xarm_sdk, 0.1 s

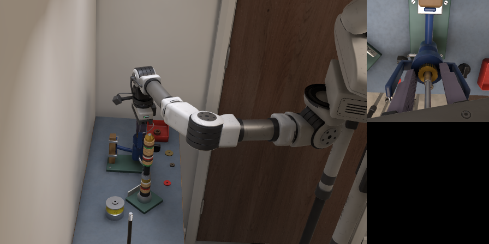R 786 -127 145, 0 0 -100, 43 -90 0, 35. Camera 544 1287 1189, 6 -82 -56, -98 -14 10
arm.set_servo_cartesian([786.2, -127.1, 145.4, -179.7, 0.2, 25.2])
arm.set_gripper_position(267)

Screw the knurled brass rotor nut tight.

arm.set_servo_cartesian([786.1, -127.1, 145.5, -179.7, 0.2, 25.2])
arm.set_gripper_position(0)
